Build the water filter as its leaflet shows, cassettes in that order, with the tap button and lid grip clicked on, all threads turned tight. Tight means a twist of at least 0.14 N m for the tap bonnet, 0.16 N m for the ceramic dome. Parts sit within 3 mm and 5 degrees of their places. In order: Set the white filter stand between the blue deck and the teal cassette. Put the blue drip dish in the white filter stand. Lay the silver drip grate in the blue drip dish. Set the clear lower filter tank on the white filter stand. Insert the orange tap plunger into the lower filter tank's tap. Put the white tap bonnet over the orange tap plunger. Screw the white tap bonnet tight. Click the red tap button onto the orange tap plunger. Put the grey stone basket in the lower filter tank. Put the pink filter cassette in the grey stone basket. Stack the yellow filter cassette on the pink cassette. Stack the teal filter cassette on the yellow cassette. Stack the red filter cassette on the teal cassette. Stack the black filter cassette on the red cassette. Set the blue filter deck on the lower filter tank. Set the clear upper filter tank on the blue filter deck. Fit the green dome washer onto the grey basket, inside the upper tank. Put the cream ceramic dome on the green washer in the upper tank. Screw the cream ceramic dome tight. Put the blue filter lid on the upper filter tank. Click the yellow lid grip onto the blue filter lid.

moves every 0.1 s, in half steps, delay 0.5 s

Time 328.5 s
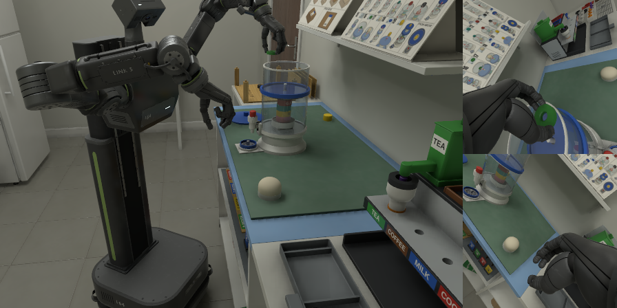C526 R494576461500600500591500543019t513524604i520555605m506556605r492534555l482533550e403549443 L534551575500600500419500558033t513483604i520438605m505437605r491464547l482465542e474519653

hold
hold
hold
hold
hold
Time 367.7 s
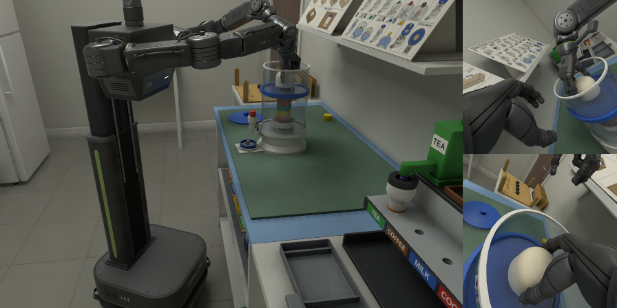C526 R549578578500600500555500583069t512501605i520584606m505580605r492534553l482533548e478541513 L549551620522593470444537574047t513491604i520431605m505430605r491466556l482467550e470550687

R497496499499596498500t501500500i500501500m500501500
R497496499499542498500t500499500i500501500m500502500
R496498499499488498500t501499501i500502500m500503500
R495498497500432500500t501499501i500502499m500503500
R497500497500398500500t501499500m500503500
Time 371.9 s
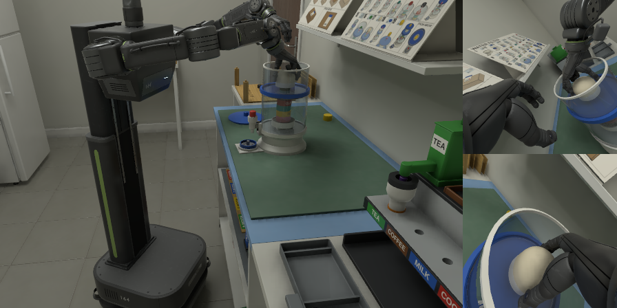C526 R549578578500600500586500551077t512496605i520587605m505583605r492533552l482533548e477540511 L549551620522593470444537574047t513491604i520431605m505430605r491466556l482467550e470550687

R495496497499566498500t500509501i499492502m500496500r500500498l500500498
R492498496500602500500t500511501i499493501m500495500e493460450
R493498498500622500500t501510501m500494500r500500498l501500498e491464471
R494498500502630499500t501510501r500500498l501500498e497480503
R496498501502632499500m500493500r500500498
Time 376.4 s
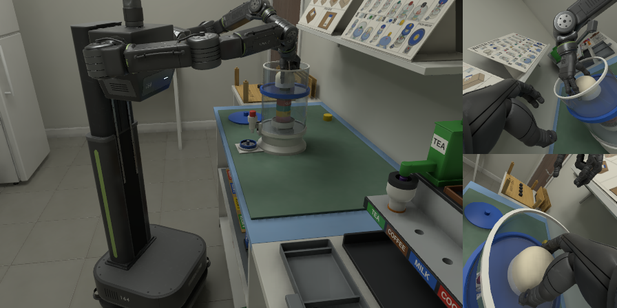C526 R549578578500600501539499592072t513499604i520587605m505579605r492534556l482532550e478543517 L549551621522593470444537574047t513491604i520431605m505430605r491466556l482467550e470550687

R498498501501632497500t501507500i500497501m500494500
R497498499501618497500t500502500i500499500m500498500r500500501l500500501
R497498499499598498500t500499500i500501500m500501500
R496498499499566498500t500499501m500502500
Rt500499501i500502500m500503500
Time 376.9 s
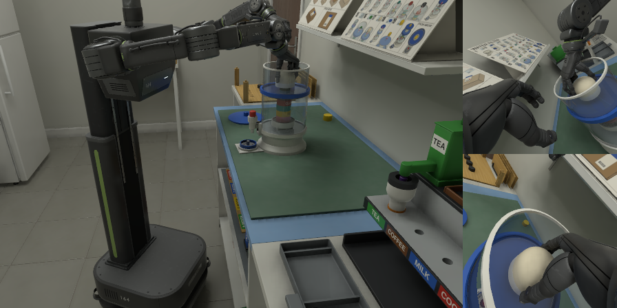C526 R549578578499600500589501545068t512501606i520584606m505579605r492534552l482533547e477536512 L549551620522593470444537574047t513491604i520431605m505430605r491466556l482467550e470550687

Rt501499500
R497498497
hold
Ri500499500
Rt502501501i500498501
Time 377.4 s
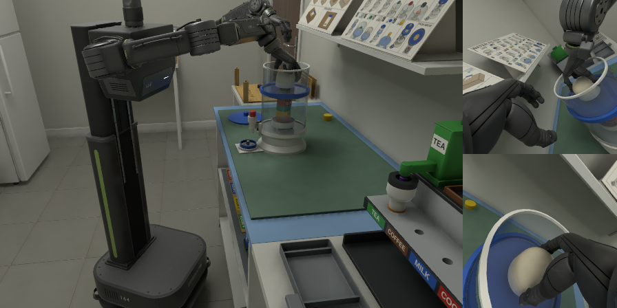C526 R549578578500600501598500479072t512498605i520585606m505581605r492533553l482533548e477534523 L549551621522593470444537574047t513491604i520431605m505430605r491466556l482467550e470550687

Rt501501500i500497501
R496498499500502500500t500501500
R498500501500504500500
R499500503500492500500
R498502501500468500500
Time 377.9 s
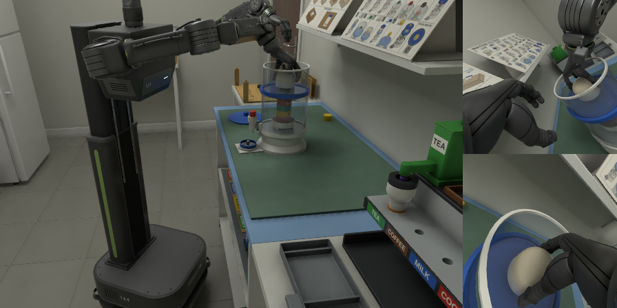C526 R549578578500600501597500475074t513498605i520585605m505582605r492534553l482533548e477534524 L549551620522593470444537574047t513491604i520431605m505430605r491466556l482467550e470549687

R497500499499436498500t501502500
R497500497499404498500t500501500
R497498497501382497500e505532427
R497498499502370499500i499498500
R497498499502366499500t499500500e502544472
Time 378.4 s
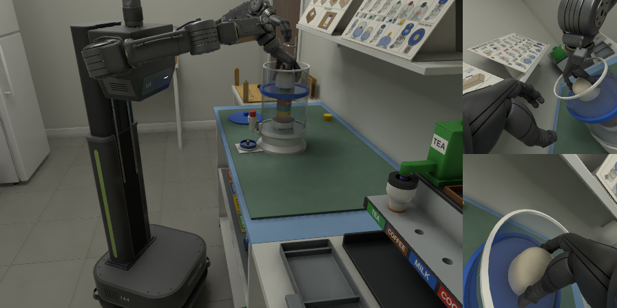C526 R549578578500600501597500477073t512498605i520584606m505582605r492534553l482533548e477535524 L549551621522593470444537574047t513491604i520431605m505430605r491466556l482467550e470549687

R497498499501364497500e505534509
R497498499503372497500t500502499i501504499m500495500r500500503l500499502e503522543
R497498499503388497500
R496496501e499498565
R494496502503484497500i500498500m500499500e500486513
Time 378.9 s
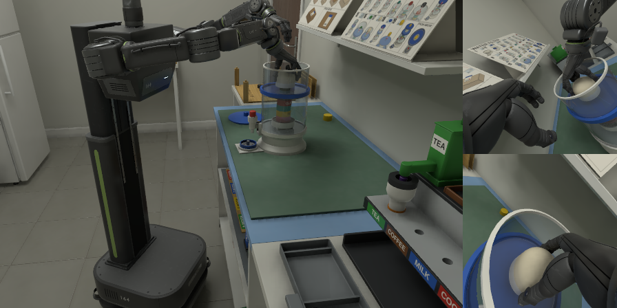C526 R549578578499600500590501543072t513498605i519583606m505582605r492533553l482533548e477541512 L549551620522593470444537574047t513491604i520431605m505430605r491466556l482467550e470550687

R494496500501542497500t500506501i500495501m501498500r500501499l501501499
R494498495500588500500t500511502i500493502m500495500r500500497l501500498e494464441
R492500496500614500500t501512502m500495500e493458456
R494500500502626499500t501512501i500494501m500492500l501500498e495472485
R494500502502630499500r500500498l501500498e499484517
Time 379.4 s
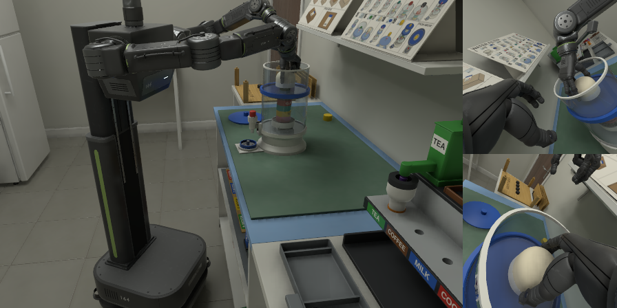C526 R550578578500600501539499592071t513499604i520586605m505579605r492533555l482532550e478542519 L549551621522593470444537574047t513491604i520431605m505430605r491466556l482467550e470550687

R496500501501632497500t502510500i499494500r500500498e502496547
R498498501501626497500t501505500i500498500m500496500r500500499
R498498501501610497500t501500500i500501500m499500500r500500501l500500501
Rt500499500i500503500m500501500
R497498499499516498500t501499501i500503500m500502500
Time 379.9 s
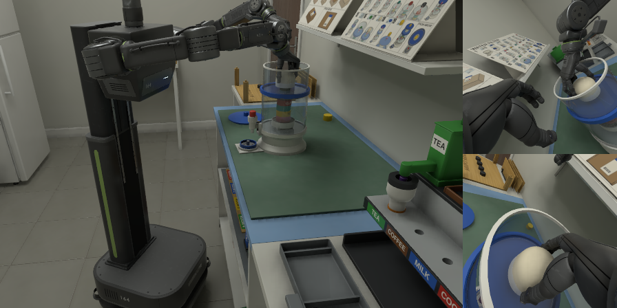C526 R549578578500600500585500553067t511501605i520581606m505579605r492533553l483533547e477536512 L549551620522593470444537574047t513491604i520431605m505430605r491466556l482467550e470550687

R497498499497458499500t501499501i500503500m500503500
R497498497497414499500t501498501m500503500
R496498495499386498500e505530436
R496498495499372498500
R497498497501368497500e504546474
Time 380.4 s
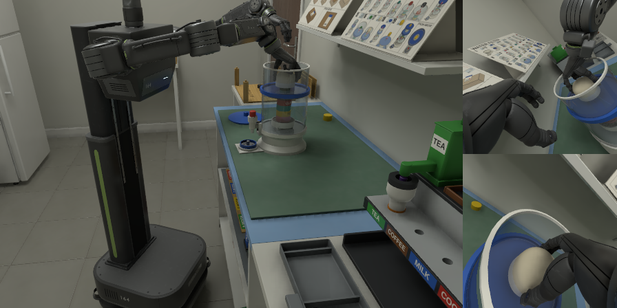C526 R549578578500600501599500485070t510499605i520582606m505580605r492533553l483533547e477535522 L549551621522593470444537574047t513491604i520431605m505430605r491466556l482467550e470550687

R497498499501366497500e506538513
R497498499504374499500t501498500i500503499m500495500r500500503l500500503e504522547
R498498501504390499500
R498496501503430497500e499500563
R496496499503486497500t500504501i500499500m501500500r500501500
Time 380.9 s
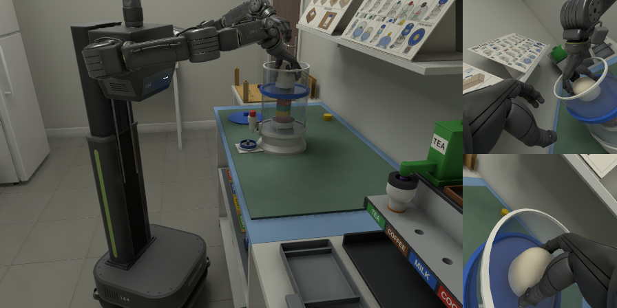C526 R549578578500600500590500544075t512496605i520584606m505583605r492533553l483533547e477540511 L549551620522593470444537574047t513491604i520431605m505430605r491466556l482467550e470550687

R495498497501542497500t500510502i500497501m500498500r500500498l500500498
R492498496500588500500t500513502i500495501m500496500
R493500498500614500500r500500497e490454455
R494500500502626499500m500495500l501500498e495468485
R496498501502630499500i499496501m500493500r500500498e497480518
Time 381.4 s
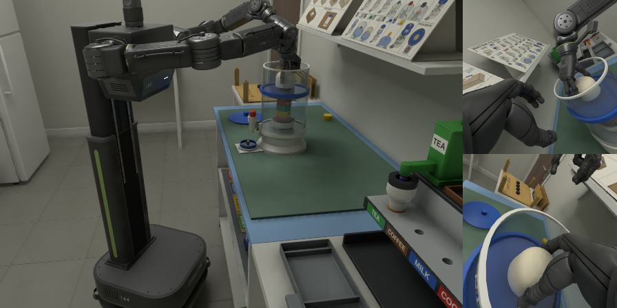C526 R550578578500600501539499592076t513494605i520586606m505579605r492533555l482533550e478543519 L549551621522593470444537574047t513491604i520431605m505430605r491466556l482467550e470550687

R496498501502632499500t501507500r500500498l501500498e500492548
R498498501501626497500t501504500i500498500m500496500r500500499l500500499
R498498501501612497500t500501500i501500500m500501500r500500501l499500501
R498496501499570498500t500500501i500502500m500502500
R496496499500514500500t500499500m500503500l500500501
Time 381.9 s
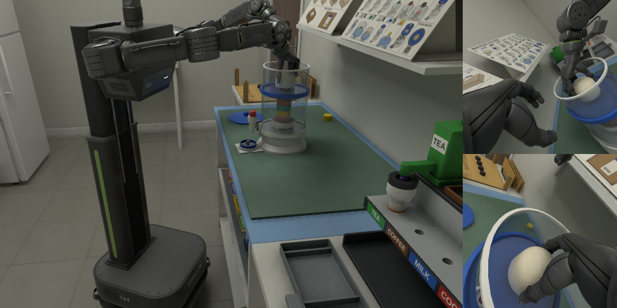C526 R549578578500600500585500553068t512500606i520582606m505580605r492534552l483533548e477536512 L549551620522593470444537574047t513491604i520431605m505430605r491466556l482467550e470550687

R496498499500458500500t501499500i500502499m500503500
R497500497500414500500m500502500
R497500497500386500500
R495498497499374498500i501502499e505544450
R495498497501368497500t500501500e504540474
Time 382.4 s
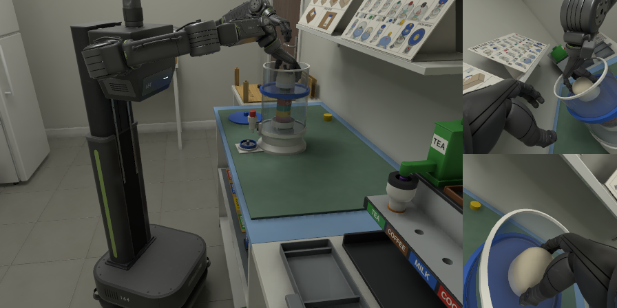C526 R549578578501600501599499485072t511497605i520584606m505580605r492533552l482533548e477535522 L549551621522593470444537574047t513491604i520431605m505430605r491466556l482467550e470550687

R497498497501366497500e506532513
R497500497503374497500t501498500i500504499m500495500r499500503l500500503e505522544
R499498498503390497500t500502500i500501499m500497500l500500502
R498498501t500507501i500498500m500496500r499501500l500501500
R496496501504486499500t500512501i500495501m500496500r500500497l501500498
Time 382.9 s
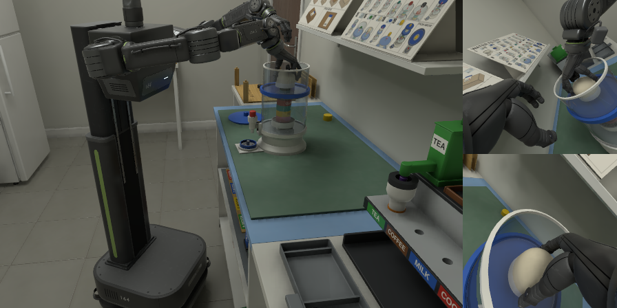C526 R549578578500600500590500544074t512497605i520584606m505583605r492533553l482533548e477541511 L549551620522593470444537574047t513491604i520431605m505430605r491466556l482467550e470550687

R494498500502542499500t500511501i500495502m500494500l501500498e499478463
R493498498500588500500t500511500i500496501r500500498l501500498
R493500498501614502500i500496501m500494500r500500498l500500498e492448454
R494500500503626501500r500500498e493460483
R494498502502630499500t501509501r500500498l500500498e498474520
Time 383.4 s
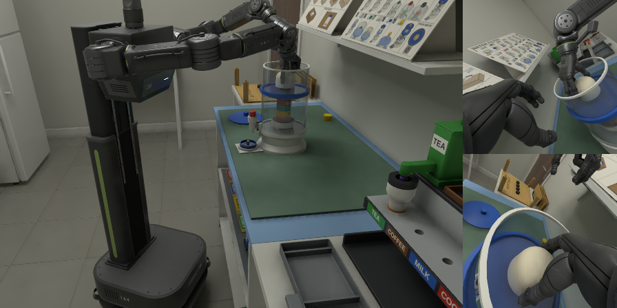C526 R550578578501600501538499592070t513499605i520584606m505579605r491534554l482533549e478544519 L549551621522593470444537574047t513491604i520431605m505430605r491466556l482467550e471550687

R496498501502634499500t502509501r500500498
R498496501501626497500t501504500i500498500m500497500r500500499
R497496499499610498500t500501500i500501500m500501500r500500501l500500501
R497496499499582498500t500499500
R496496499500550500500t500499500i500502500m500502500
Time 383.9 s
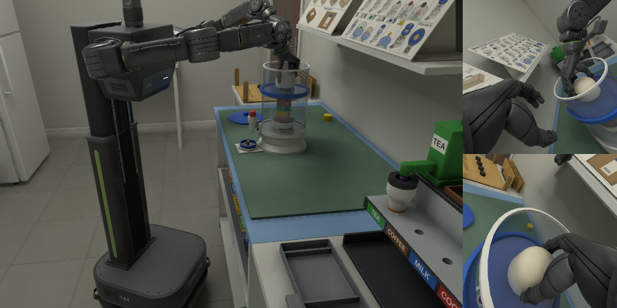C526 R549578578500600500585500553067t512501605i520582606m505579605r492533551l482533546e477536512 L549551620522593470444537574047t513491604i520431605m505430605r491466556l482467550e470550687

Rt501499500i500502499m500502500
R495498497500510500500t501498500m500503500
Rt501498500m500503500
Rt501498500
Ri500503499
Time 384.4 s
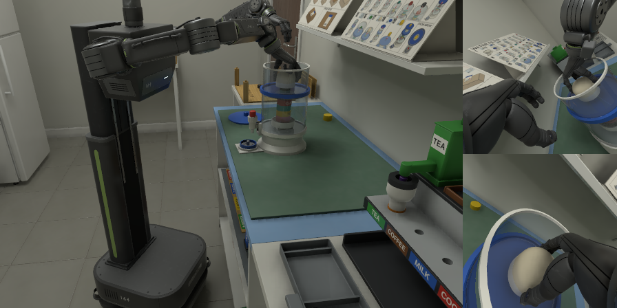C526 R549578578501600501598499482071t511499605i520584606m505580605r492533550l482533546e476533523 L549551621522593470444537574047t513491604i520431605m505430605r491466556l482467550e470550687

R496500499500502500500
R496502499500504500500t500501501i500504499
R497502499500492500500
R497502497500468500500t500501500
R497500497500436500500t500499500i500501500m500502500r500500501
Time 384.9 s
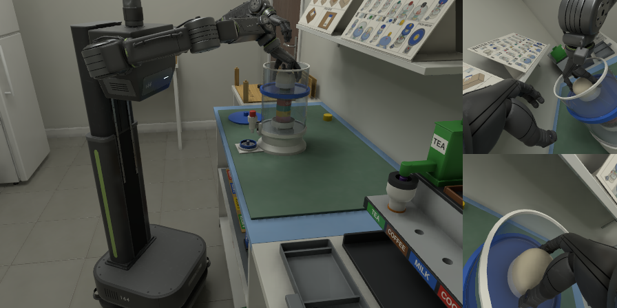C526 R549578578501600501597499475076t512496605i520583606m505584605r492533551l482533546e476533524 L549551621522593470444537574047t513491604i520431605m505430605r491466556l482467550e470550687

R497498497500404500500i500498501
R497498497500382500500i500497501l500500501
R497498497499370498500t501499500i500498501m500502500r500500502
R497498499501366497500t501499500i499500500l500500501
R497498499501364497500m500501500l500500501e505540509
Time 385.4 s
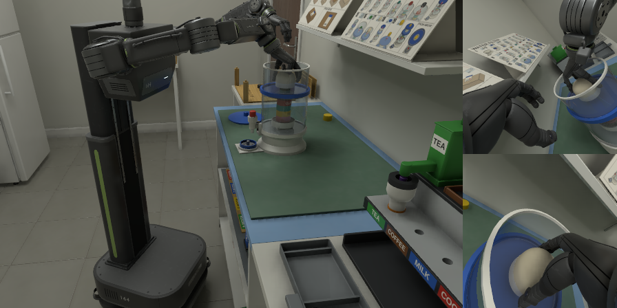C526 R549579578500600500599500488077t512496605i520587605m505584605r492533551l482533546e477534521 L549551621522593470444537574047t513491604i520431605m505430605r491466556l482467550e470549687

R497498499501374497500t500504500i500503499m500495500r500501503l501500503
R497498499503388497500m500495500e500506573
R496496501t500504500m500495500
R496496499503484497500t500503500m500495500l500500501
R496496499501542497500t500501500i500499500m500499500e497470463
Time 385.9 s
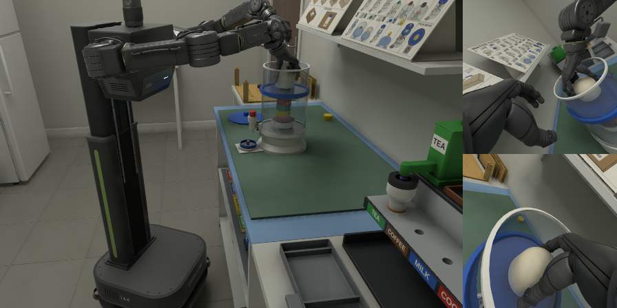C526 R549579578499600499575501566080t513494605i519585606m505587605r492533553l482533547e478542512 L549551620522593470444537574047t513491604i520431605m505430605r491466556l482467550e470550687

R494498495499588498500t500506501i500497501m500497500r500500499l500500499
R492500496500614500500t501511501i500495501m500496500r500500497l500500498e493456456
R493500498502626499500t501512501i500496501m500495500l501500498e495472485
R494500502504630499500i499495501m500494500l501500498e498488515
R499498503503634497500m500493500r500500498l501500498e502502547
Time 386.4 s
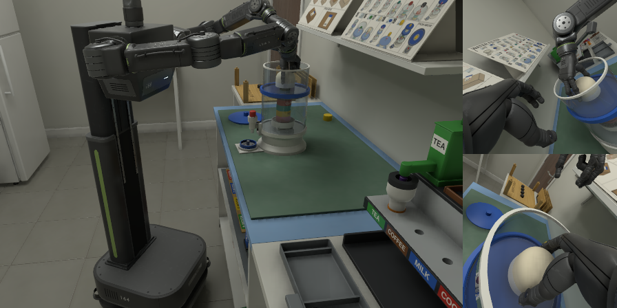C526 R550578578500600500545500589072t512499605i520586605m505580605r492534555l482533550e478542517 L549551621522593470444537574047t513491604i520431605m505430605r491466556l482467550e470550687

R498498501503626497500t501505500i500498500m500496500r500500499l500500499
R498498501501612497500t501500500i500501500m500501500r500500501l499500501
R498498501501570497500t501500500i500502500m500502500
R497498499499514498500t501499500i500503499m500503500l500500501
R497498499497458499500t501499501i500502499m500503500
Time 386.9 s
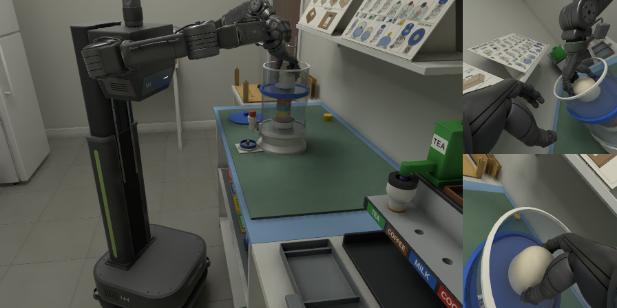C526 R549579578499600500596501529068t511501605i520583606m505580605r492534552l483533547e477535514 L549551620522593470444537574047t513491604i520431605m505430605r491466556l482467550e470550687

R497498497498414501500t501498501m500503500
R495498497500386500500i501503499e503530436
R495498497499374498500
R496500499501368497500t500501500i501503499m500501500e502540472
R497498499501366497500e503534510
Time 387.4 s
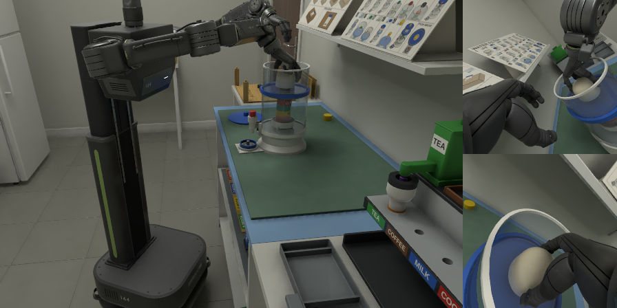C526 R549579578501600500600499491073t511498605i519584606m505582605r492534553l482533548e477536520 L549551621522593470444537574047t513491604i520431605m505430605r491466556l482467550e470549687

R499498498501374497500t501496499m500495500r500500502l500500502e504524547
R497498499501390497500e503508577
R497496499503430497500i500501500
R496496499503486497500t500502500i500499500m501500500e502486512
R496496499501542497500t500508502i500497501m500498500r500500499l500500499
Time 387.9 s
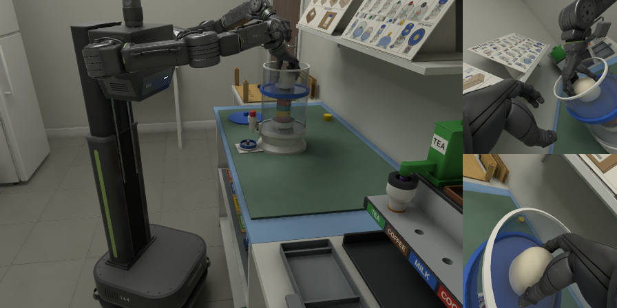C526 R549579578500600499575501566076t512497605i520587605m505584605r492534553l482533548e478542512 L549551620522593470444537574047t513491604i520431605m505430605r491466556l482467550e470550687

R494498495500588500500t500513502i500494501m500496500r500500497l500500498
R492500496500614500500t500513501i500494501m500494500l501500498e493460458
R492500500502626499500l501500498e495476485
R494500502504630499500m500493500r500500498l501501498e501490516
R497498503504634499500m500492500r500500498e500494546
